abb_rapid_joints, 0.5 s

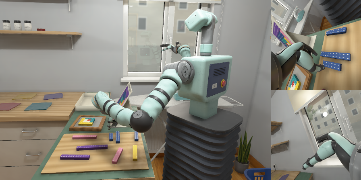R joints 39 28 9 129 44 -86 107, 515 -227 499, 74 64 -19, 66 -65 38, 81, tips 13 -10 103, 18 89 104, 3 90 105. L joints -14 55 15 107 120 -100 -44, 287 427 74, 5 8 -100, -26 96 6, 25, tips 12 -13 105, 13 -65 105, 5 -37 62. Torso joints 365. Base. Camera -496 944 551, 72 -64 -27, -66 -75 2
T_ROB_R: MoveAbsJ [39.5,28.5,8.5,129.5,43.9,-85.6,106.7], vmax, fine, tool0;
T_ROB_R: g_MoveTo 80.6;
T_ROB_R: Set_thumb [12.6,-10.3,103.3];
T_ROB_R: Set_index [17.8,89.0,104.3];
T_ROB_R: Set_middle [3.4,89.6,105.3];
T_ROB_L: MoveAbsJ [-14.5,55.3,14.8,106.7,119.7,-100.2,-44.4], vmax, fine, tool0;
T_ROB_L: g_MoveTo 25.4;
T_ROB_L: Set_thumb [12.4,-12.9,104.6];
T_ROB_L: Set_index [12.9,-65.2,105.4];
T_ROB_L: Set_middle [5.4,-36.7,62.1];
Set_torso [365.1];
Set_base [0.0,0.0,0.0];

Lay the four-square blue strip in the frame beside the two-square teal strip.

T_ROB_R: MoveAbsJ [39.5,28.5,8.5,129.4,43.9,-85.5,106.7], vmax, fine, tool0;
T_ROB_L: MoveAbsJ [-20.7,52.6,13.1,116.3,128.6,-111.0,-69.2], vmax, fine, tool0;
T_ROB_L: g_MoveTo 25.3;
T_ROB_L: Set_thumb [12.5,-12.7,104.6];
T_ROB_L: Set_index [12.9,-65.5,105.4];
T_ROB_L: Set_middle [5.4,-36.7,62.2];
